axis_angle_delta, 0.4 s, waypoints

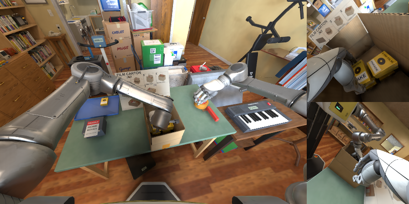R 555 -275 1032, -3 30 -95, -30 91 30, 10, tips 16 37 134, 25 63 135, 6 64 135, -11 64 131. L 499 -20 885, -1 3 -100, -98 -22 0, 51, tips 11 -5 134, 16 -96 136, 7 -49 68, -11 -47 60. Base. Head 0 46. Camera 138 -3 1466, 69 0 -72, 0 -100 0

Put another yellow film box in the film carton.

right position: 0.0 0.0 0.0; rotation: -0.11 -0.98 0.19 0.1; gripper: 1.0; thumb: 0.0 0.0 0.0; index: 0.0 0.0 0.0; middle: 0.0 0.1 0.0; ring: 0.0 0.0 0.0
left position: 0.0 0.0 -2.0; rotation: -0.63 -0.76 -0.16 0.3; gripper: 3.7; thumb: 0.0 -0.1 0.0; index: 0.0 0.1 0.0; middle: 0.0 0.1 0.1; ring: 0.0 0.0 0.0
base: 0.0 0.0 0.0
